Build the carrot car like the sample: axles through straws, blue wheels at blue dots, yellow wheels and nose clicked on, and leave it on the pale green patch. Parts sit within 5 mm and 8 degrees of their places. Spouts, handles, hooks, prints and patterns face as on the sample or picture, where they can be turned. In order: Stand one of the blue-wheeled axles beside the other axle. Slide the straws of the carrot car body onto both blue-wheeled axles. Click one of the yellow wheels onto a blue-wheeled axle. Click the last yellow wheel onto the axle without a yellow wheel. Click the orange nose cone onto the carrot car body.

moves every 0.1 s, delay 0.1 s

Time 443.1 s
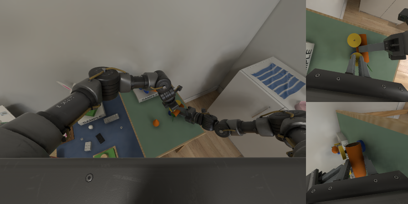C558 R535686347432543559533590472040e618607288 L527676346530594514547498412011e450589323 E500558

L500512500
hold
hold
L498502498500500500500
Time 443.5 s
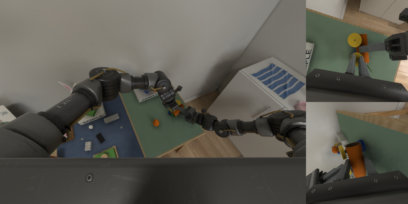C558 R536686347432543559533590472040e618607289 L527677347530594515547499412011e451589324 E500558

L494493495500499499540
L482490487502497497540
L469490477504495494540
L459496469506494493540
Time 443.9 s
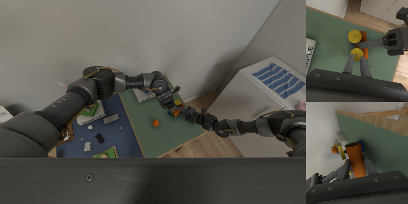C558 R535686346432543559533590472040e617607287 L522674342532593517549500413026e444589324 E500558

L457500467506493492533
L458503467505493492500
L458504467505493492500
L459504468506493492500
